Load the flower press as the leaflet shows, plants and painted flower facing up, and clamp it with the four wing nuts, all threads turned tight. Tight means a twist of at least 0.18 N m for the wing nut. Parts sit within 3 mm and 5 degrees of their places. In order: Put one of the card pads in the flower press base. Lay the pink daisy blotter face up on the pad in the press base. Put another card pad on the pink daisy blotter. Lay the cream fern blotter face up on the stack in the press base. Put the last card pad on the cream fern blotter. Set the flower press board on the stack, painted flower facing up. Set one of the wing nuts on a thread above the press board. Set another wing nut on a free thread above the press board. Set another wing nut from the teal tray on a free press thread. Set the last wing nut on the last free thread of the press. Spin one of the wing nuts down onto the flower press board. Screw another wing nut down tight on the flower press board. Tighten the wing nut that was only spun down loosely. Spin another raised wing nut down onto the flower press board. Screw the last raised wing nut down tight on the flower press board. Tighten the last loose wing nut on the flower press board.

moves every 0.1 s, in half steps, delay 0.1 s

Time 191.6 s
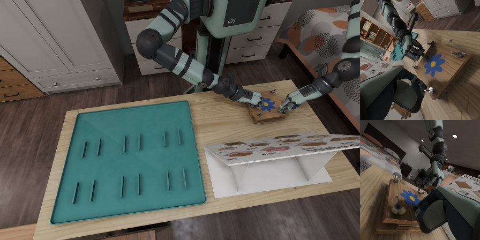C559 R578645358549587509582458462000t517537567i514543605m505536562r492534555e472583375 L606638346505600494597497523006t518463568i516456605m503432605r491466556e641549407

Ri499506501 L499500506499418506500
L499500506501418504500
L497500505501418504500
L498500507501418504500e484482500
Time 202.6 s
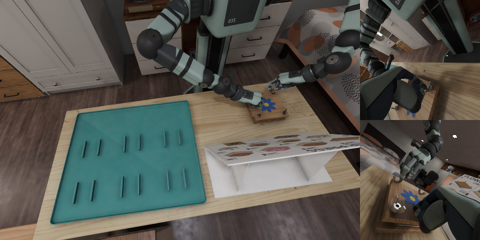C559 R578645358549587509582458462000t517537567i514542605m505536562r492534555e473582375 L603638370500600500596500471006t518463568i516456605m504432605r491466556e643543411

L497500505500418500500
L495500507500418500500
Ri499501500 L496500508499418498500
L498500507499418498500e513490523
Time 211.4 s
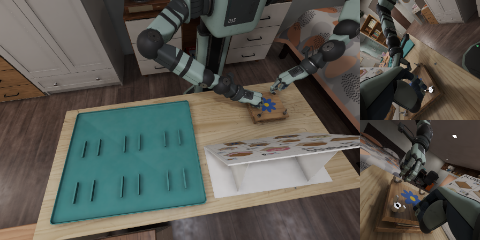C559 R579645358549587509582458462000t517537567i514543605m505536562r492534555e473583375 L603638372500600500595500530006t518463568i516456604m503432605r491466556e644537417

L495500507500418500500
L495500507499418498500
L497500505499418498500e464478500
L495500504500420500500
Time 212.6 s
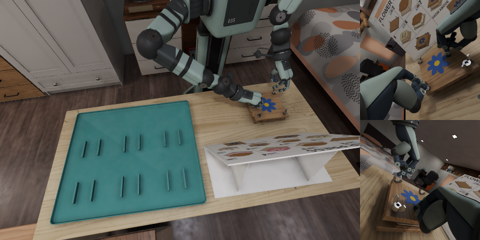C559 R578645358549587509582458462000t517537567i514543605m505536562r492534555e473583375 L600638375500600500454500589006t518463568i516456604m503432605r491466556e605527416

L501500502
L501500502500498500500
hold
hold
L501506502500512500500
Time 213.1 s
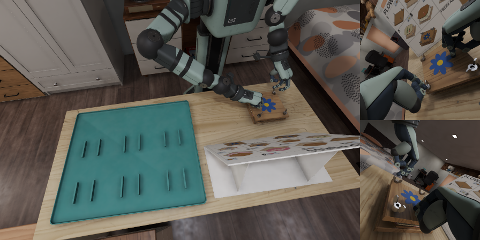C559 R578645358549587509582458462000t517537567i514543605m505536562r492534555e473583375 L600638375500600500446500584006t518463568i516456604m503432605r491466556e603528415

L500512503500524500500
L502520503500518500500
L502524503501512502500
L504516502501536502500
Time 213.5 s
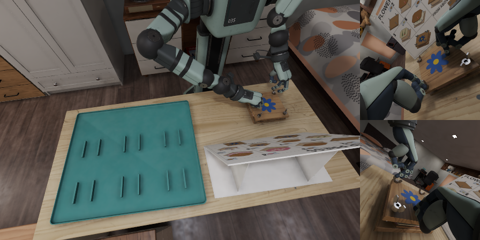C559 R578645358549587509582458462000t517537567i514543605m505536562r492534555e473583375 L600641376500600500456500590006t518463568i516456604m503432605r491466556e605529413

L509506505500564500500
L515500506498572501500e610496517
L514500504498572501500e593494524
L510498500500574500500e587502526
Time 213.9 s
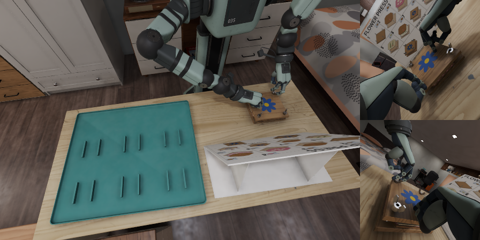C559 R578645358549587509582458462000t517537567i514543605m505536562r492534555e473583375 L601643376500600500494500600006t518463568i516456604m503432605r491466556e621530413

L512496499500574500500e597516526
L512498496500576503500m501500500e593524524
L512498493500578503500
L509498495498556501500m502500500
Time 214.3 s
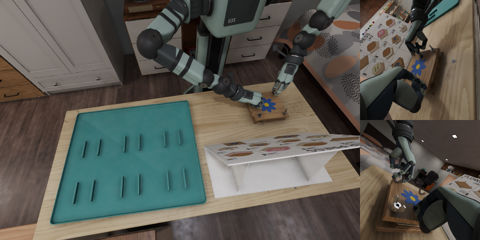C559 R578645358549587509582458462000t517537567i514543605m505536562r492534555e473583375 L604643376500600500549500587006t518463568i516456604m503433605r491466556e640532418

L504498499500524500500
L500498500
Lm499500500
Lm498500500
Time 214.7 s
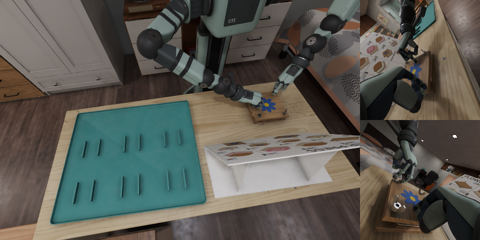C559 R579645358549587509582458462000t517537567i514543605m505536562r492534555e473583375 L605643375500600500569500572006t518463568i516456605m504432605r491466556e645534420

L502498499500520500500m497500500
L505500496500546500500m498500500
L508500494500560500500m500499500
L508500491500564500500m502499500
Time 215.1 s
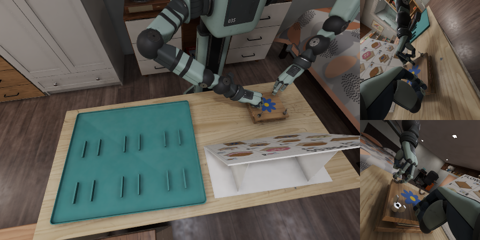C559 R578645358549587508582458462000t517537567i514543605m505536562r492534555e473583375 L605643375500600500580500560006t518463568i516456605m502433605r491466556e646535419

L505500491500564500500m504500500
L504500492498562501500
L502500493500544500500m503501500
L500500497500518500500m501501500
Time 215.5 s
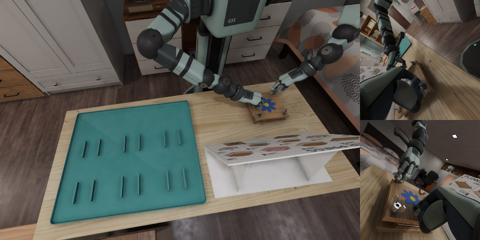C559 R578645358549587509582458462000t517537567i514543605m505536562r492534555e473583375 L606643373500600500599500516006t518463568i516456604m504432605r491466556e644539415

L500500500500504500500m499502500
L501500502m497502500
Ri499500500 Lm496502500
L500500497500518500500m496501500
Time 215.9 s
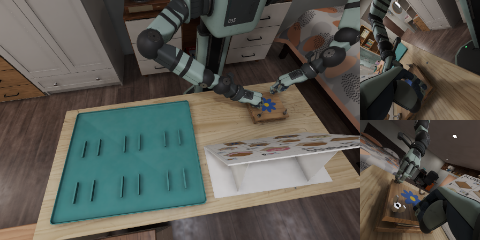C559 R579645358549587508582458462000t517537567i514543605m505536562r492534555e473583375 L606643373500600500600500507005t518463568i516456604m504433605r491466556e643540413

L501500494500546500500m500499500
Ri500499499 L500500490500560500500
Ri500498499 L499500488500562500500m503498500
Ri500498499 L498500491500564500500m504498500
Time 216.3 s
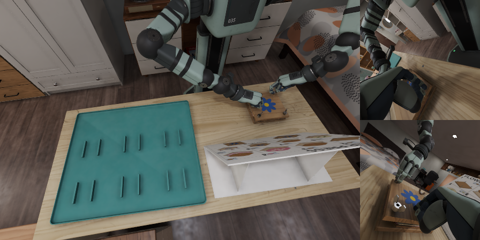C559 R578645358549587508582458462000t517537567i514544606m505536562r492534555e473583375 L606643372500600500598500479005t518463568i516456604m502433605r491466556e639543409

Ri500498498 L498500491498564501500m502498500
Ri500498499 L498500494500544500500m502499500
Ri500498499 L499500498500518500500m500499500
Lm499500500
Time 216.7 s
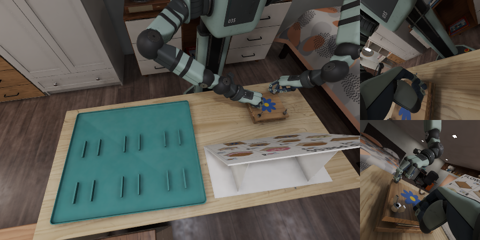C559 R579645358549587509582458462000t517537567i514542605m505536562r492534555e473583375 L606643370500600500580500440006t518463568i516456605m504432605r491466556e631547403

Lm498501500
Ri500499499 Lm498502500
Ri500499499 L497500500500520500500
Ri500499499 L495500497500546500500m500501500
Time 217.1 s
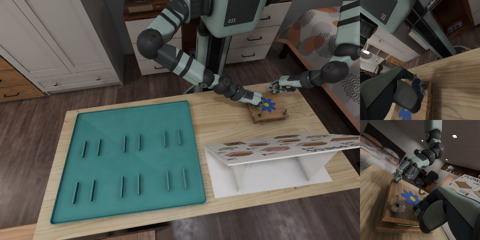C559 R579645358549587509582458462000t517537567i514542605m505536562r492534555e473583375 L606643370500600500579500439006t518463568i516456605m503432605r491466556e631547403

Ri500499499 L492500493500560500500m501499500
Ri500499499 L492500493500564500500m503498500
Ri500499499 L491500495500564500500m504497500
Ri500500499 L492500496500562500500m504497500
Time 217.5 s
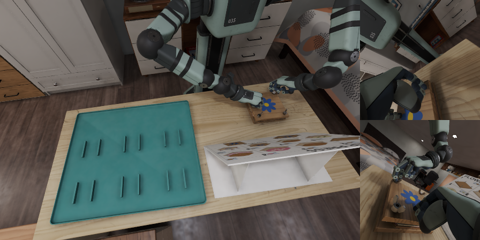C559 R579645358549587509582458462000t517537567i514542605m505536562r492534555e473583375 L605643369500600500548500412006t518463568i516456605m503433605r491466556e621551399

Ri500500499 L494500499500544500500
Ri500500499 Lm500498500
Ri500499499 Lm497499500
Ri500499499 L501500502500500500500m495501500
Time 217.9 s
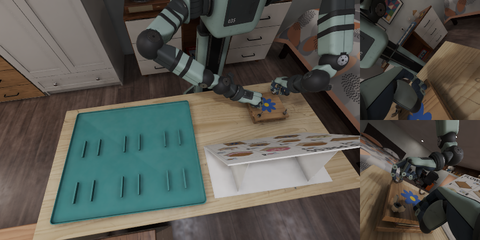C559 R578645358549587509582458462000t517537567i514543605m505536562r492534555e473583375 L603643368500600500519500402006t518463568i516456604m506431605r491466556e612553398

Lm495502500
Lm498502500
Ri500500499 Lm501501500e501514494
Ri500500499 Lm503500500
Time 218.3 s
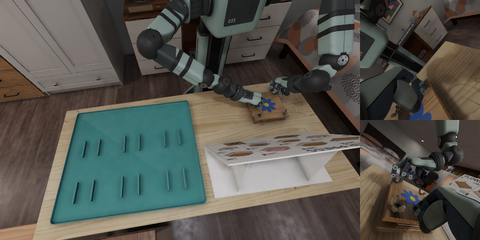C559 R578645358549587509582458462000t517537567i514543605m505536562r492534555e473583375 L603643368500600500518500402006t518463568i516456604m501432605r491466556e612553398

Ri500500499 L501500502e502520493
Ri500500499 Le504526492
Ri500500499 Le505528491
Ri500500499 L500500500500504500500e504526492
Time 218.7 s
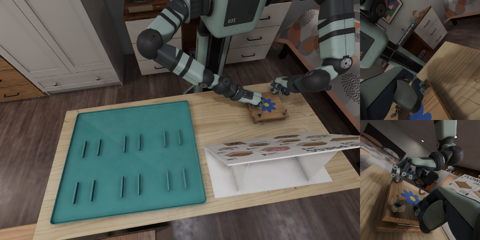C559 R578645358549587509582458462000t517537567i514543605m505536562r492534555e473583375 L603643368500600500518500402006t518463568i516456604m503433605r491466556e611557396

Ri500500499 L498500501500524500500e485522494
Ri500500499 L496500501500542500500
L493500501500548500500
L494500502500544500500
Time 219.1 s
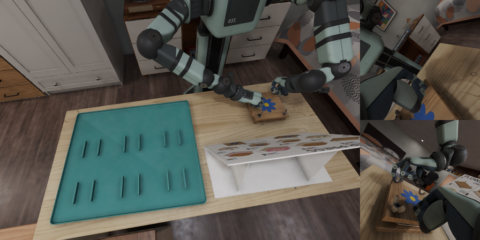C559 R578645358549587509582458462000t517537567i514543605m505536562r492534555e473583375 L603643368500600500501500400006t518463568i516456605m503433605r491466556e608561395

L497500502500526500500m501499500
hold
Lm501498500
hold
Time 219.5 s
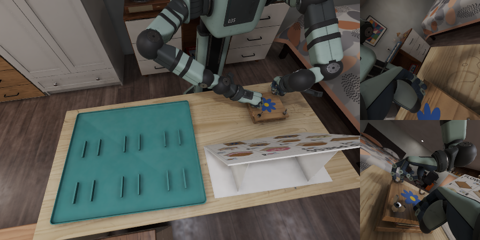C559 R578645358549587509582458462000t517537567i514543605m505536562r492534555e473583375 L602643367500600500481500402006t518463568i516456605m503432605r491466556e602562395

Lm501499501
hold
L501500504m500500501
hold
L502500503m499500499
